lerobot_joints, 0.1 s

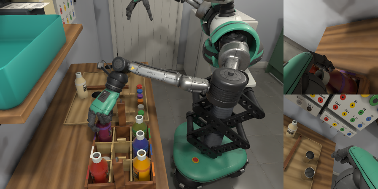R joints 126 25 -76 100 -99 100 -107, 484 -3 371, 0 0 -100, 100 0 0, 96, tips 15 -12 123, 21 106 124, 4 106 125, -13 107 122, -28 104 102. L joints 86 81 -72 96 53 -83 73, 527 534 139, -1 -1 -100, -53 -85 1, 46, tips 15 -16 124, 24 -77 126, 7 -77 125, -10 -42 56, -22 -41 51. Torso joints 193. Base. Camera 299 1026 641, 14 -80 -58, -99 -17 0
{"right_j1.pos": 125.8, "right_j2.pos": 25.1, "right_j3.pos": -76.3, "right_j4.pos": 99.8, "right_j5.pos": -99.3, "right_j6.pos": 100.1, "right_j7.pos": -107.4, "right_grip.pos": 100, "right_thumb_x.pos": 14.9, "right_thumb_y.pos": -12.0, "right_thumb_z.pos": 123.1, "right_index_x.pos": 21.1, "right_index_y.pos": 105.6, "right_index_z.pos": 124.2, "right_middle_x.pos": 3.9, "right_middle_y.pos": 106.3, "right_middle_z.pos": 125.3, "right_ring_x.pos": -12.5, "right_ring_y.pos": 106.7, "right_ring_z.pos": 121.6, "right_little_x.pos": -28.1, "right_little_y.pos": 104.4, "right_little_z.pos": 102.2, "left_j1.pos": 86.2, "left_j2.pos": 81.1, "left_j3.pos": -72.2, "left_j4.pos": 95.7, "left_j5.pos": 53.4, "left_j6.pos": -82.7, "left_j7.pos": 72.9, "left_grip.pos": 48, "left_thumb_x.pos": 15.2, "left_thumb_y.pos": -16.3, "left_thumb_z.pos": 124.3, "left_index_x.pos": 24.4, "left_index_y.pos": -76.6, "left_index_z.pos": 125.6, "left_middle_x.pos": 6.8, "left_middle_y.pos": -77.2, "left_middle_z.pos": 125.2, "left_ring_x.pos": -10.0, "left_ring_y.pos": -42.1, "left_ring_z.pos": 56.0, "left_little_x.pos": -21.9, "left_little_y.pos": -41.4, "left_little_z.pos": 50.9, "t1.pos": 192.7, "forward.pos": 0.0, "left.pos": 0.0, "turn_left.pos": 0.0}

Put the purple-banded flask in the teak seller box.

{"right_j1.pos": 125.8, "right_j2.pos": 25.2, "right_j3.pos": -76.3, "right_j4.pos": 100.0, "right_j5.pos": -99.3, "right_j6.pos": 100.2, "right_j7.pos": -107.3, "right_grip.pos": 100, "right_thumb_x.pos": 14.9, "right_thumb_y.pos": -12.0, "right_thumb_z.pos": 123.1, "right_index_x.pos": 21.1, "right_index_y.pos": 105.6, "right_index_z.pos": 124.2, "right_middle_x.pos": 3.9, "right_middle_y.pos": 106.3, "right_middle_z.pos": 125.3, "right_ring_x.pos": -12.6, "right_ring_y.pos": 106.7, "right_ring_z.pos": 121.6, "right_little_x.pos": -28.2, "right_little_y.pos": 104.3, "right_little_z.pos": 102.2, "left_j1.pos": 84.4, "left_j2.pos": 81.2, "left_j3.pos": -72.9, "left_j4.pos": 95.7, "left_j5.pos": 52.6, "left_j6.pos": -80.5, "left_j7.pos": 74.4, "left_grip.pos": 32, "left_thumb_x.pos": 16.9, "left_thumb_y.pos": -42.1, "left_thumb_z.pos": 118.2, "left_index_x.pos": 22.7, "left_index_y.pos": -62.7, "left_index_z.pos": 123.3, "left_middle_x.pos": 6.3, "left_middle_y.pos": -64.3, "left_middle_z.pos": 121.8, "left_ring_x.pos": -10.1, "left_ring_y.pos": -42.3, "left_ring_z.pos": 55.9, "left_little_x.pos": -21.6, "left_little_y.pos": -41.4, "left_little_z.pos": 50.7, "t1.pos": 192.8, "forward.pos": 0.1, "left.pos": 0.0, "turn_left.pos": 0.0}
